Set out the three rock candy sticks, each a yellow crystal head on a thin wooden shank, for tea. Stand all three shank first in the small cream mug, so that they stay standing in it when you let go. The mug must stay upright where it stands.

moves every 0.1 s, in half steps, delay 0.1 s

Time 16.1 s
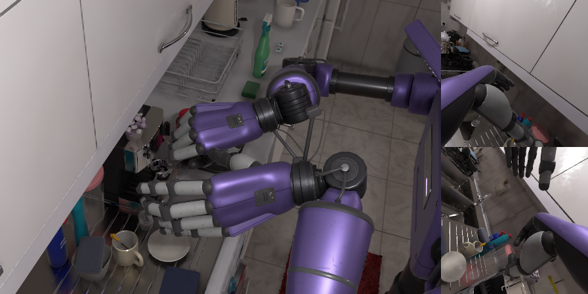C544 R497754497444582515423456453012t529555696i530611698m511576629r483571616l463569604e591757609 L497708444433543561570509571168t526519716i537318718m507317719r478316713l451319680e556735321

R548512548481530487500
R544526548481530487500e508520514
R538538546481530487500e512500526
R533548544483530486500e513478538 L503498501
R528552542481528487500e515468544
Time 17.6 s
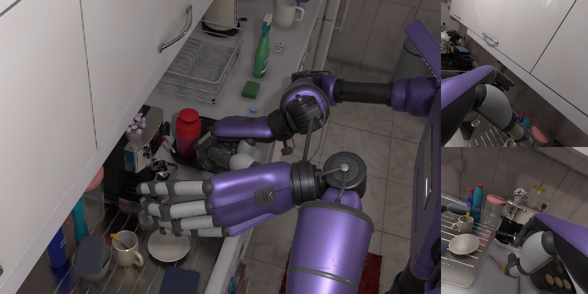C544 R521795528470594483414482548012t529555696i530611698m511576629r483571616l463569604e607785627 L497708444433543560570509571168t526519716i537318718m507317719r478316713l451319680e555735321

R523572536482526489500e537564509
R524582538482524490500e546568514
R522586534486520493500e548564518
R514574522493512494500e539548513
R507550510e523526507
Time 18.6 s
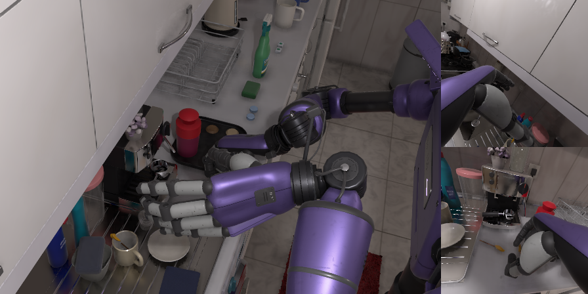C544 R526818536473593474424497565012t529555696i530611698m511576629r483571616l463569604e619802631 L497708444433543560570509571168t526519716i537318718m507317719r478316713l451319680e555735321

R498502496
R487506491
R473516484
R461524476
R461534476
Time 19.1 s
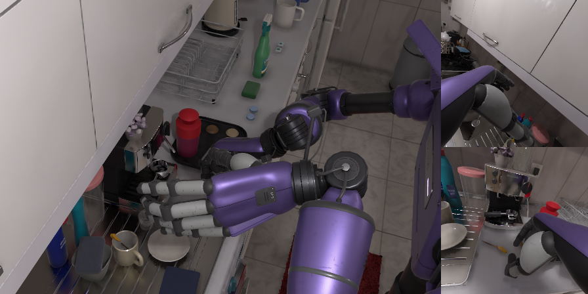C544 R522820533474593474424497565012t529555696i530611698m511576629r483571616l463569604e618803629 L497708444433543560570509571168t526519716i537318718m507317719r478316713l451319680e555735321

R472540482
R487538491e510518498
R497528497498502505500e513514505
R504514498
R506504499
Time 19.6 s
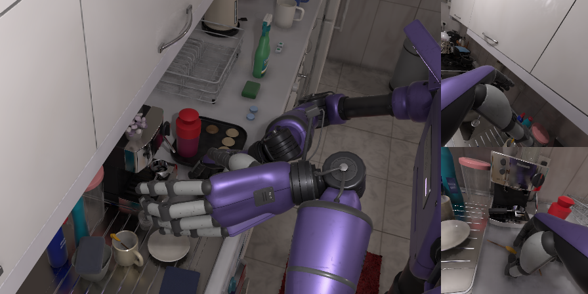C544 R515830530474593474425497566012t529555696i530611698m511576629r483571616l463569604e617805625 L497708444433543560570509571168t526519716i537318718m507317719r478316713l451319680e555735321

hold
hold
hold
hold
R500502500t499502500i500497500
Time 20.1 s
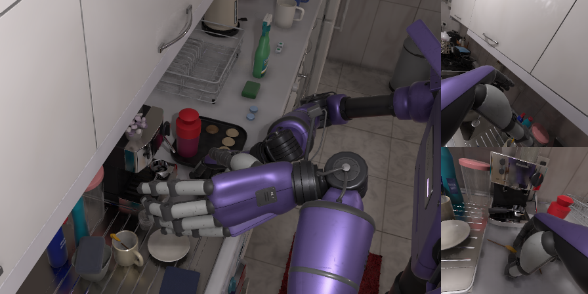C544 R516830530473593474425497566012t530555696i530611698m511576629r483571616l463569604e618806625 L497708444433543560570509571168t526519716i537318718m507317719r478316713l451319680e555735321

R500504500t500504500i501495500
hold
Ri501495500
Rt499502500i500495500
Ri500495500
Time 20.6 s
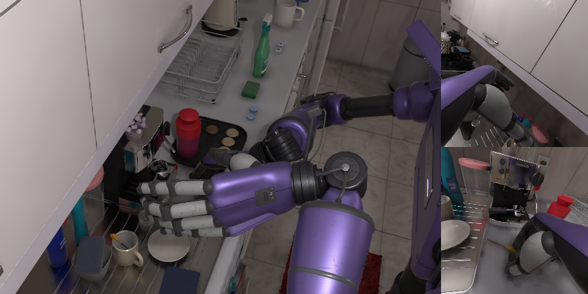C544 R516830530473593474425497566005t530558695i531604698m511576629r483571616l463569604e618806625 L497708444433543560570509571168t526519716i537318718m507317719r478316713l451319680e555735321

Rt499502500i500495500
Rt499503500i500495500
Rt500499501i500499500
Rt500501500i500498499m500500499r500500499l500500499
Rt500503499i501496498m500500495r500500495l500500496
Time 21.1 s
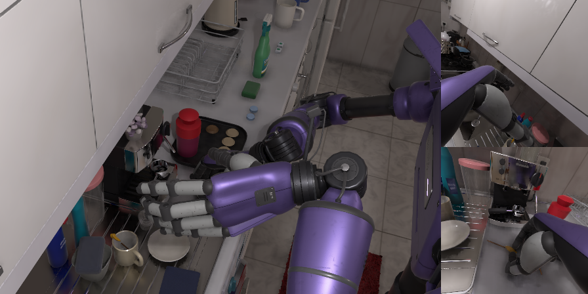C544 R516830530473593474425497566003t530560695i531601698m511576629r483571616l463569604e618806625 L497708444433543560570509571168t526519716i537318718m507317719r478316713l451319680e555735321

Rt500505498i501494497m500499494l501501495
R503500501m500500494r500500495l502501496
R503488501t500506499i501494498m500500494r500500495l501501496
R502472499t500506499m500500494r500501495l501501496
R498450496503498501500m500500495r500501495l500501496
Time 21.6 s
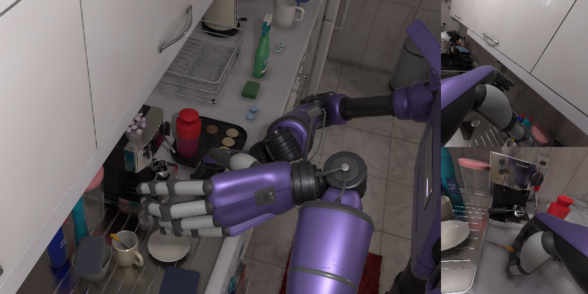C544 R516829530473593474425497566001t529560695i531600698m511576621r483570609l463570598e618806625 L497708444433543560570509571168t526519716i537318718m507317719r478316713l451319680e555735321

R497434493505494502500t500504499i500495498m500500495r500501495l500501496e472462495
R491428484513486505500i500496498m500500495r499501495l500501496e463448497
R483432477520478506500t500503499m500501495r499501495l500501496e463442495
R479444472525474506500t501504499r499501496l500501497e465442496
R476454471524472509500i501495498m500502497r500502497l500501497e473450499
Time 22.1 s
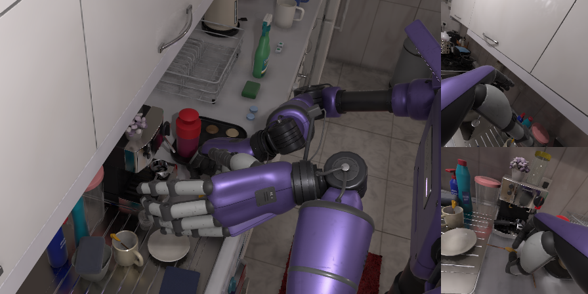C544 R512812526472595483417485553002t529560696i531600698m511577612r483572600l462572591e608792623 L497708444433543560570509571168t526519716i537318718m507317719r478316713l451319680e555735321

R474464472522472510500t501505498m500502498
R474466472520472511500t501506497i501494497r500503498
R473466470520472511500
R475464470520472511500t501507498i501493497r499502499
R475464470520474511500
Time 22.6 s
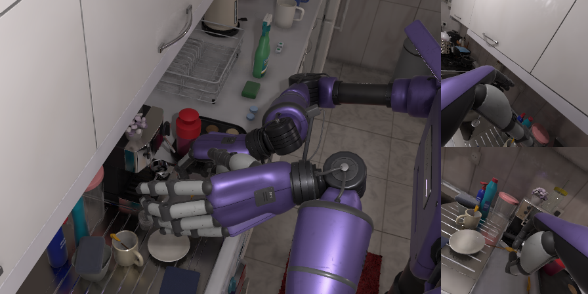C544 R503803519468595497408470525002t530560695i531600698m511579610r483575598l462573589e601779622 L497709444433543560570509571168t526519716i537318718m507317719r478316713l451319680e555735322

R476464471520474511500e490464502
R478466471520472511500e492464506
R477466469518472511500e494466507
R475468470518472511500
R473468470518472511500
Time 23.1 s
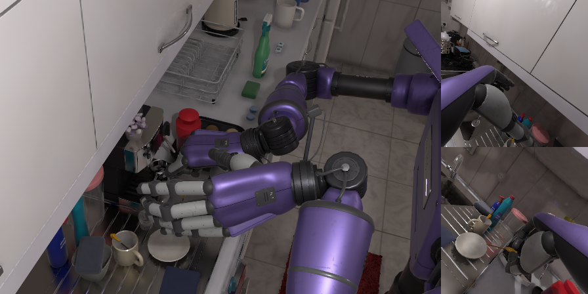C544 R496795513461592508408462497002t530561695i531600698m511579610r482575598l461573589e598769620 L497708444433543560570509571168t526519716i537318718m507317719r478316713l451319680e555735321

R473470470520472511500
R472472471518472511500
R473472470518472511500
R473474470518472511500
R474474468518472511500e496472502
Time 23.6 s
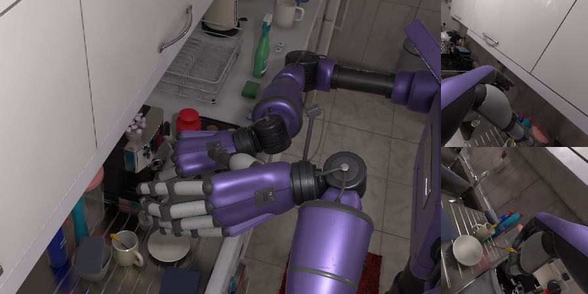C544 R487787504451585518417459462002t530561695i531600698m511579610r482575598l461573589e594756618 L497708444433543560570509571168t526519716i537318718m507317719r478316713l451319680e555735321

R473474469518472510500
R473476469518470510500
R471478469518470511500
R471480469518470511500
R471480469518472511500
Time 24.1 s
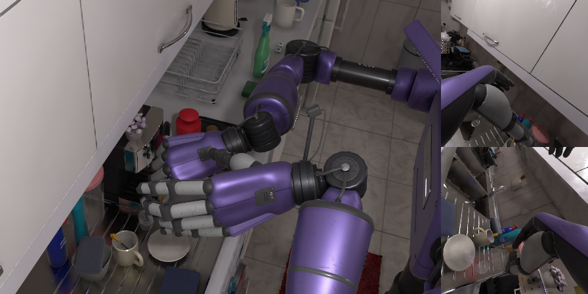C544 R478782497441578522431465437002t530561695i531600698m511579610r482575598l461573589e592746615 L497708444433543560570509571168t526519716i537318718m507317719r478316713l451319680e555735321

R471484469518472510500
R470486468518470510500e495478489
R468488468518470510500e498474490
R469488470518470510500
R468486468518470511500
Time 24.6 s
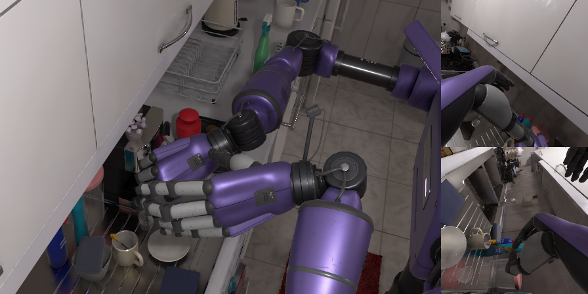C544 R468778488430568521452477415002t530561695i531600698m511579610r482575598l461573589e590735610 L497708444433543560569509571168t526519716i537318718m507317719r478316713l451319680e555735322

R471494469518472510500
R466494469518472510500
R464494470518472510500
R459492464518472510500
R456498456517474508500
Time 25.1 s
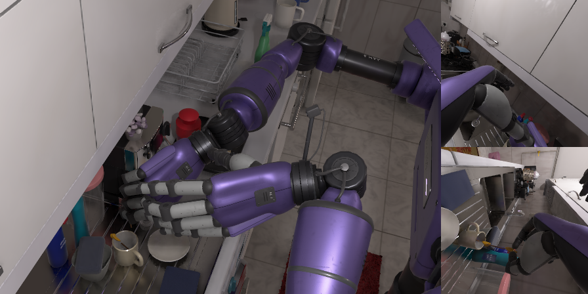C544 R457776479420558516476494403002t530561695i531600698m511579610r482575598l461573589e589724602 L497708444433543560569509571168t526519716i537318718m507317719r478316713l451319680e555735321

R467512462509482505500e489492446
R486526473502490504500
R499522492
R503506501
hold
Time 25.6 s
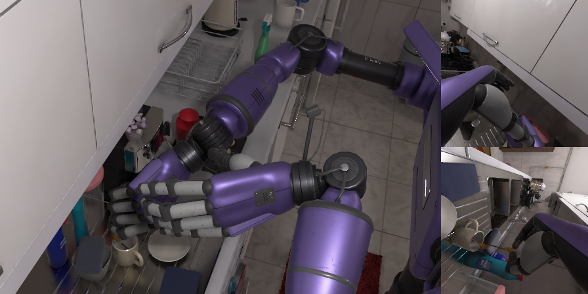C544 R450779472417554512487501401002t530561695i531600698m511579610r482575598l461573589e587720591 L497708444433543560570509571168t526519716i537318718m507317719r478316713l451319680e555735321

Rt501506498i501494498
Rt501504499i501497499
Rt501503499m500500502r500500502l501499502
R503502503m500499503r500499503l501499503
Rm500499504r500499503l501499503
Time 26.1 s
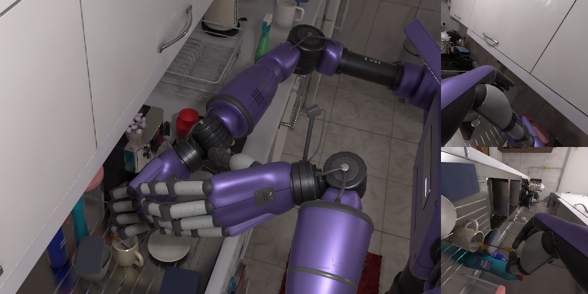C544 R450779472417555511487500401003t530560695i531600698m511578612r482575600l462572590e587721593 L497708444433543560570509571168t526519716i537318718m507317719r478316713l451319680e555735321

Rm500499503r500499502l501499502
hold
hold
R513508501498500495500
R521520502497500488500
R519536503495500485500
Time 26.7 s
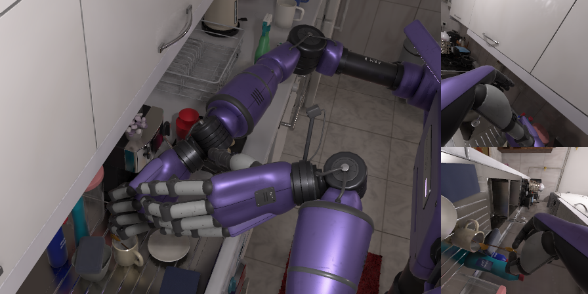C544 R451780472418556510487500401002t530560695i531600698m511577614r483574602l462571592e587721593 L497708444433543560570509571168t526519716i537318718m507317719r478316713l451319680e555735321

R516548502494500481500t500504499e491544489
R515560500495500485500t500505498i500495498m500501499r500501499l501501499e490568493
R514560498t501506498m500501497r500501497l501501498e491570495
R514556498i500494498l500502498
R514550498t501507498i501493497m500501497r499501497l500501498
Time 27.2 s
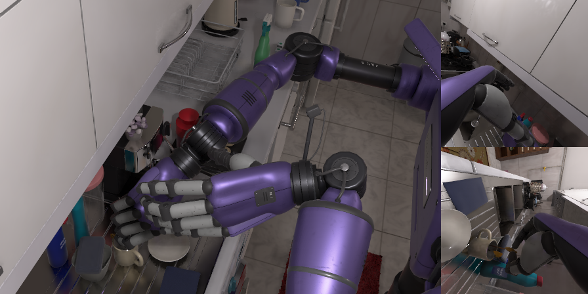C544 R455794471425566508487498401002t530561695i531600698m511578613r483574601l462572591e586729593 L497708444433543560570509571168t526519716i537318718m507317719r478316713l451319680e556735321

R510532498
R509522500
R509512500m500500499
Rt501506498i501494498r500501499
Rt501504499i501496499
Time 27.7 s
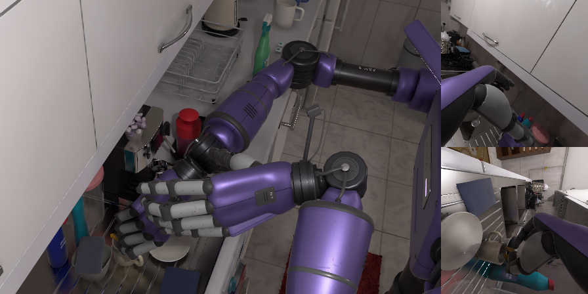C544 R456803471425566508487497401002t530561695i531600698m512579610r482575599l461573589e586736594 L497708444433543560570509571168t526519716i537318718m507317719r478316713l451319680e555735321

Rt501503499i501497499m500499502r500500501l501500501
Rm500499504r500499502l501499502
Rm500499504r500498503l502499503
R504498500m500500503
R506496499
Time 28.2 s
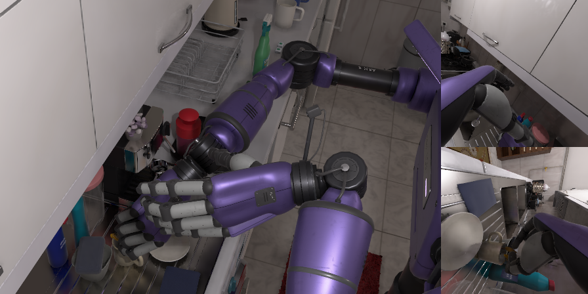C544 R456803471425566508487498401002t530560696i531600699m512578613r482574601l462572591e586736594 L497708444433543560570509571168t526519716i537318718m507317719r478316713l451319680e555735321

hold
hold
hold
hold
R504500500 Li498500500m500512500r500503500
Li495500500m500545491r500534500l501514507
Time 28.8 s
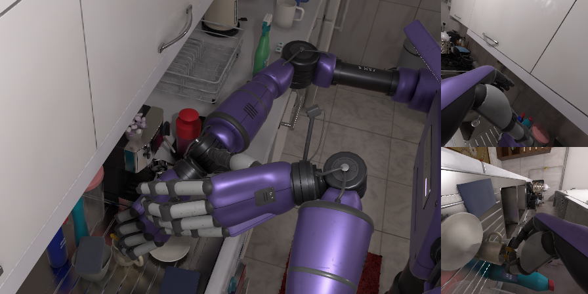C544 R457803471425566508487498401002t530560696i531600699m512578614r483573602l462572592e586736594 L497708444433543560570509571168t526519716i536318718m507319719r478317713l451319680e555735321

Li492500499m501587458r501589475l506562509
Li492500499m503589421r504606424l512605475
Lm504554431r503570409l511592430
Lm502517462r502523439l506544419
Lm501504488r501502481l500507451
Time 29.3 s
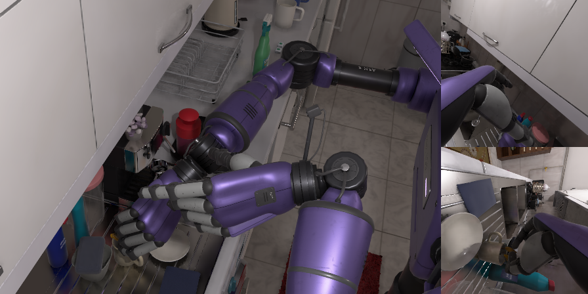C544 R457803471425566508487498401002t530560696i531600699m512578614r483573602l462572592e586736594 L497708444433543560570509571122t526519716i527318717m510422641r481430630l463433637e555735321

Lm500501491r501500496l501500487
Rr501500500 Lr501500496l501500497
Ri500496498m500499501r500500501l500499501 Ll501499497
Lr500500496
Ri500497498 Lt500498501i500509502r500499496l500499498
